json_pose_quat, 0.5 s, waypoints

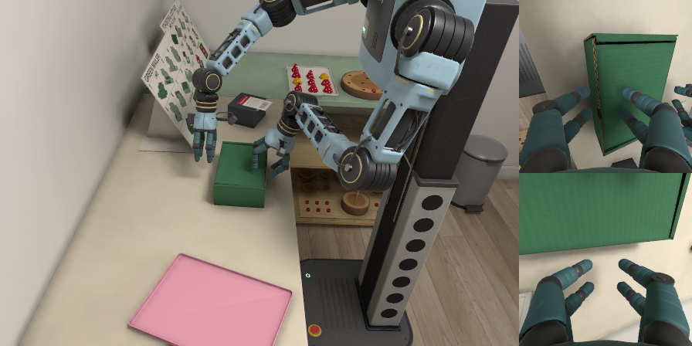R 525 -73 845, 2 31 -95, 6 95 31, 34, tips 18 -25 131, 19 25 132, -19 25 131, -19 -25 131. L 344 -24 850, 37 -4 -93, 92 -10 37, 41, tips 19 29 130, 19 -28 131, -19 -28 131, -19 28 130. Base. Camera 402 960 1558, -3 -80 -60, -100 1 5
{"right": {"position": [0.525, -0.073, 0.845], "rotation": [0.008, 0.032, 0.987, 0.159], "gripper": 0.034, "thumb": [0.018, -0.025, 0.131], "index": [0.019, 0.025, 0.132], "middle": [-0.019, 0.025, 0.131], "ring": [-0.019, -0.025, 0.131]}, "left": {"position": [0.344, -0.024, 0.850], "rotation": [0.141, 0.729, 0.657, 0.126], "gripper": 0.041, "thumb": [0.019, 0.029, 0.130], "index": [0.019, -0.028, 0.131], "middle": [-0.019, -0.028, 0.131], "ring": [-0.019, 0.028, 0.130]}, "base": [0.000, 0.000, 0.000]}

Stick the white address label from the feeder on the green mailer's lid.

{"right": {"position": [0.508, -0.183, 0.898], "rotation": [0.019, 0.007, 0.990, 0.136], "gripper": 0.025, "thumb": [0.018, -0.021, 0.131], "index": [0.019, 0.019, 0.131], "middle": [-0.019, 0.021, 0.131], "ring": [-0.019, -0.021, 0.131]}, "left": {"position": [0.440, -0.045, 0.922], "rotation": [0.053, 0.725, 0.685, 0.050], "gripper": 0.044, "thumb": [0.019, 0.030, 0.130], "index": [0.019, -0.030, 0.131], "middle": [-0.019, -0.029, 0.131], "ring": [-0.019, 0.030, 0.130]}}
